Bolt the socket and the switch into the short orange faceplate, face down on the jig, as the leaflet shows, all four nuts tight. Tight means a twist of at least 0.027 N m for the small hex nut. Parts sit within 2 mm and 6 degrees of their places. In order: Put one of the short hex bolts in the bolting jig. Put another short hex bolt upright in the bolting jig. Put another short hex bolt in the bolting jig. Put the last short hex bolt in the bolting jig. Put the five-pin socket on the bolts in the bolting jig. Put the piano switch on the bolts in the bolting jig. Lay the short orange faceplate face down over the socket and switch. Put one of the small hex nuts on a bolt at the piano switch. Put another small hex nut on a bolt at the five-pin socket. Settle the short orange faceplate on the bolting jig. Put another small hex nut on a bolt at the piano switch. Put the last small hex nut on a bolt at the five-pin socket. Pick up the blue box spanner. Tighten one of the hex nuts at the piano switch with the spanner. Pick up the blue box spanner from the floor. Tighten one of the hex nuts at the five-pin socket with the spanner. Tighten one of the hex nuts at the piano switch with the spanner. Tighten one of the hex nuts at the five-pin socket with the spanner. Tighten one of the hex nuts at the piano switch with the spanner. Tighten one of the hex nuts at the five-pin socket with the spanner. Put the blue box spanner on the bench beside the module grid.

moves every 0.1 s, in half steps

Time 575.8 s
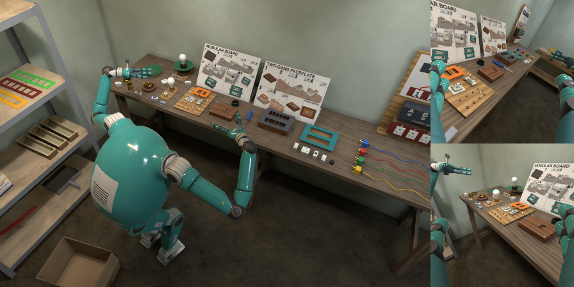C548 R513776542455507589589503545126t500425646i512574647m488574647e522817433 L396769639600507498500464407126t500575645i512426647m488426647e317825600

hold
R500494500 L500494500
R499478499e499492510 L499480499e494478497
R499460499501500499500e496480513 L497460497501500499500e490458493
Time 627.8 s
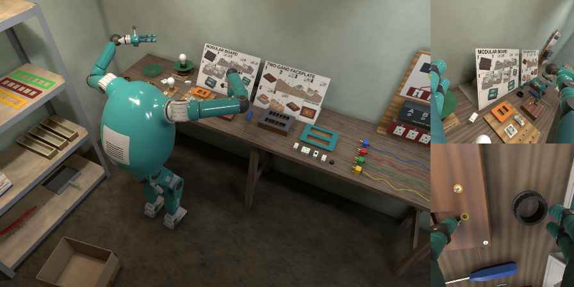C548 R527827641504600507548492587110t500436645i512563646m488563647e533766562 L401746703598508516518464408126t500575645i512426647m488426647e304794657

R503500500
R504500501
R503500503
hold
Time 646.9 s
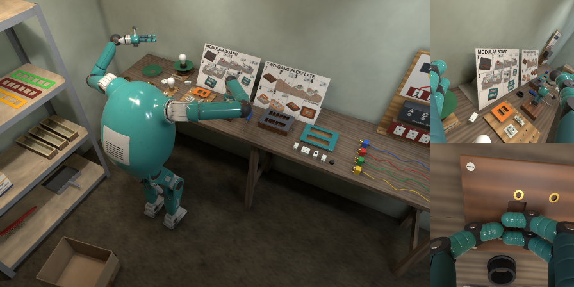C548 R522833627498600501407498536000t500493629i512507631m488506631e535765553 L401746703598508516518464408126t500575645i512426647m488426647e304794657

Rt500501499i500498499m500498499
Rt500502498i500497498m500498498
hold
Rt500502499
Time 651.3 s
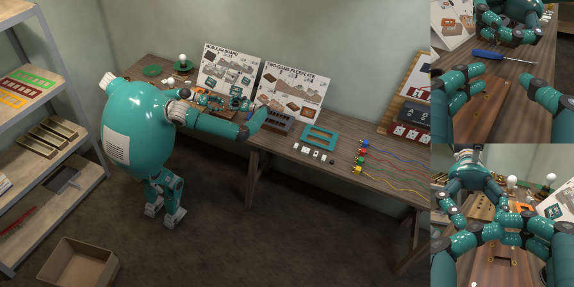C548 R521805617414512550546473584000t500494628i512504630m488504629e532783526 L507814618593535489488500401039t500529645i512472646m488472646e387818646

R499500501 L516512501
hold
hold
hold
hold
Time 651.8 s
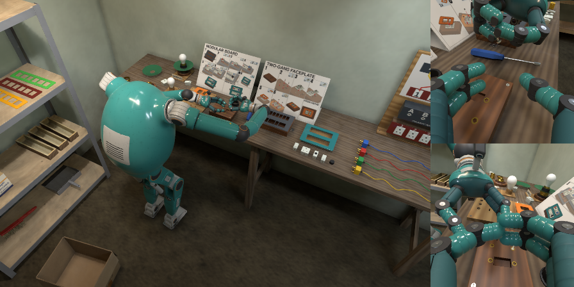C548 R521805617414511550546473584000t500494628i512504630m488504629e531784526 L510817618593534489489500401040t500529645i512472646m488472646e388818645

L499500501501504501500
L499502504502510504500
L499502510503520508500
L498504514506528511500
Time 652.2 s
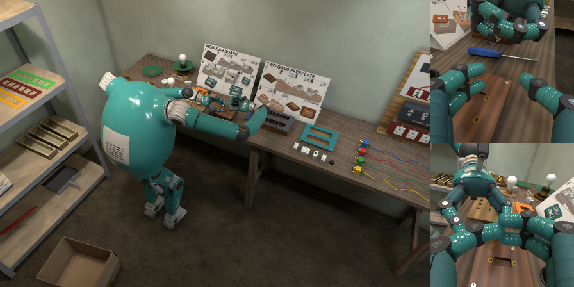C548 R521805617414511550546473584000t500494628i512504630m488504629e531784526 L510817618591538482481501402040t500529645i512472646m488472646e389813651

R499500499503502497500e497506492 L496504518506534511500
R494502497507504493500e492510482 L495504520503536511500
R491502495514510486500e488512466 L496502521502534510500e510428542
R490500493519514480500e485514455 L498500523500534506500e510468512
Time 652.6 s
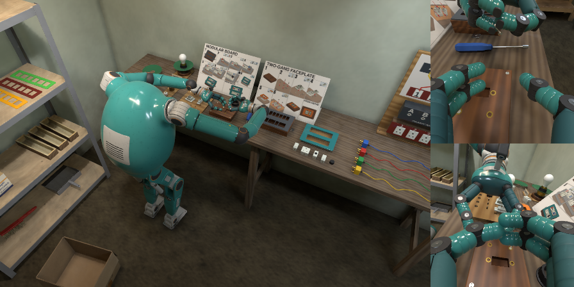C548 R520806616416513553547468582000t500494628i512504630m488504629e530785522 L509817622583544465460502408040t500529645i512472646m488472646e391795664

R486504492522516477500e477524448 L496502518497536503500e514496497
R484502493526518475500e470534447 L499500518497538500500
R486502492528518474500e462544447 L498502517497540497500
R487502490526518472500e459544450 L498500517494538494500
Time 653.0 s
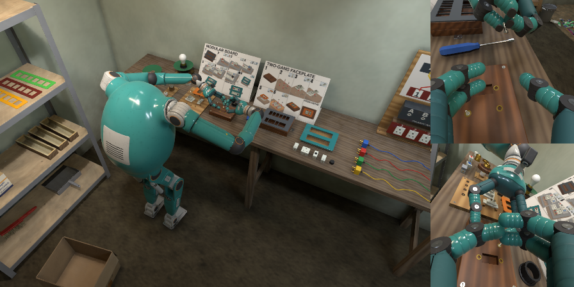C548 R517806615428517567548442566000t500494628i512504630m488504629e524792510 L508817626567544440434499425040t500529645i512472646m488472646e395794662

R486506492525518474500 L499502516493536493500
R487504493523516475500 L499502516493532490500
R490502493518512481500 L499502513494524492500
R493500496511508488500 L499502507496514496500
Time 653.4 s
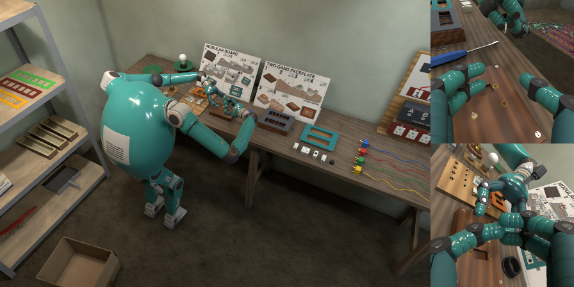C548 R515807613440517578543424549000t500494628i512504630m488504629e517798501 L507817629554536424418500442040t500529645i512472646m488472646e404793655

R496500499506504494500 L500500503499508499500
hold
hold
R500508500499500501500
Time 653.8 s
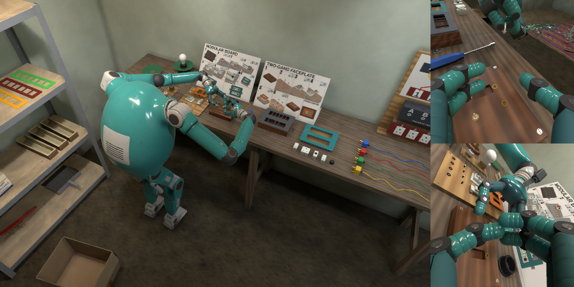C548 R515807613442516580542422547000t500494628i512504630m488504629e515799500 L507817629551534421416500445040t500529645i512472646m488472646e406792654

R500516500496502502500
R500530500494504503500
R499542501493506502500
R499552501492506503500
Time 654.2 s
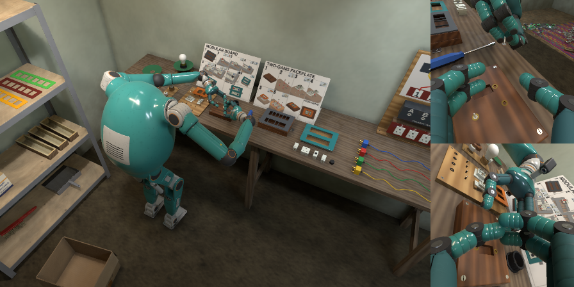C548 R514813613443519580544424548000t500494628i512504630m488504629e514800500 L507817629551535422416500445040t500529645i512472646m488472646e406792654

R500554500492506503500e494508497
R500552500493506502500
R500546500
R500534500
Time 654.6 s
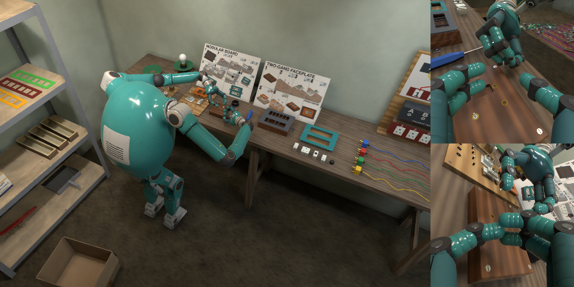C548 R514825613446521581547427550000t500494628i512504630m488504629e512803500 L507817629551535422416500445040t500529645i512472646m488472646e406792654

R500520500
R500508500
R500504500
hold
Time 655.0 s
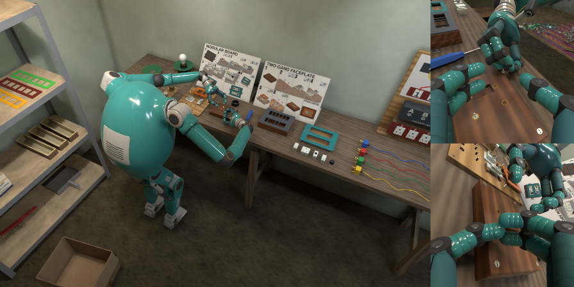C548 R514827613446521581547427550000t500494628i512504630m488504629e512805501 L507817629551535422416500445040t500529645i512472646m488472646e406792654

hold
hold
R501502501
R501504501
R501504501
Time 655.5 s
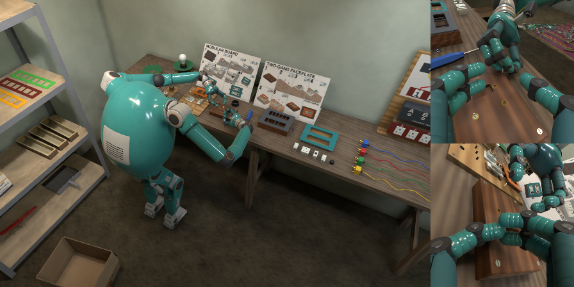C548 R515828614446522581547427550000t500494628i512504630m488504629e512805501 L507817629551535422416500445040t500529645i512472646m488472646e406792654

R500504503
hold
R500502500
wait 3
R500502500
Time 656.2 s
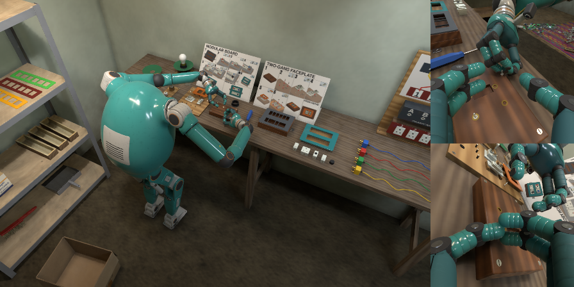C548 R515829614446522581547427550000t500494628i512504630m488504629e511806501 L507817629551535422416500445040t500529645i512472646m488472646e406792654

R500504500
hold
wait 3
R500502500
hold
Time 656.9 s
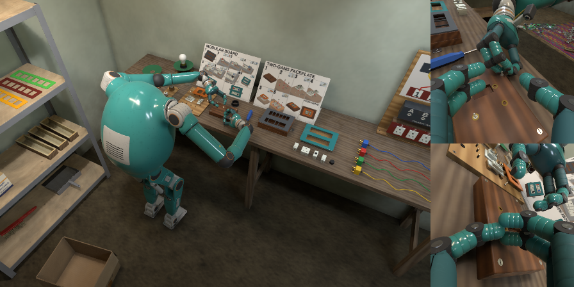C548 R515829614446522581547427550000t500494628i512504630m488504629e511806501 L507817629551535422416500445040t500529645i512472646m488472646e406792654

hold
hold
R500502500
hold
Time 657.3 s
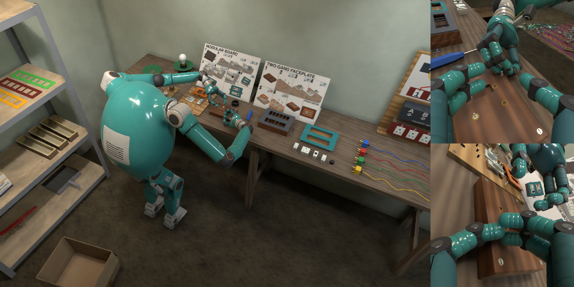C548 R515829614446522581547427550000t500494628i512504630m488504629e511806501 L507817629551535422416500445040t500529645i512472646m488472646e406792654

Rt500501500
R500502500m500499499
hold
Rm500499500
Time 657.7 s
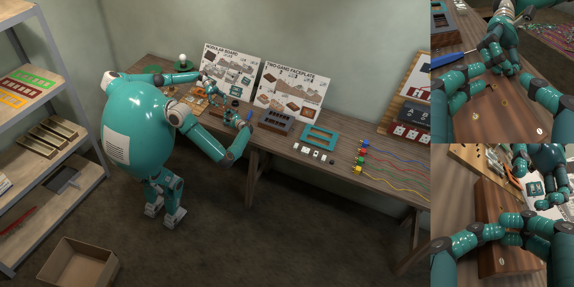C548 R515830614446522581547427550000t500494628i512504630m488504629e511806501 L507817629551535422416500445040t500529645i512472646m488472646e406792654

hold
hold
hold
Rt500499500i500502500m500502500
Rt500496501i500504501m500504501
